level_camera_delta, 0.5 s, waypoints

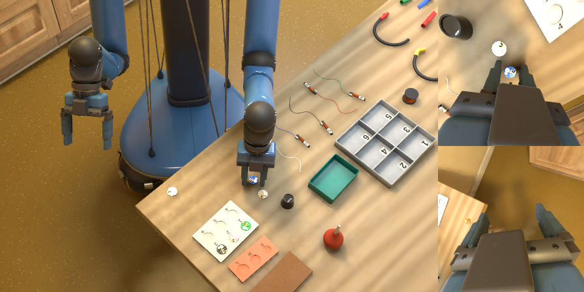R -305 1218 779, -3 77 -64, -97 12 19, 94. L 113 1340 743, -1 97 -22, -100 0 6, 37. Camera 2156, 1 85 53, 100 -2 0

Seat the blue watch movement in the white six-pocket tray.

R500500500 L500500500500500500483
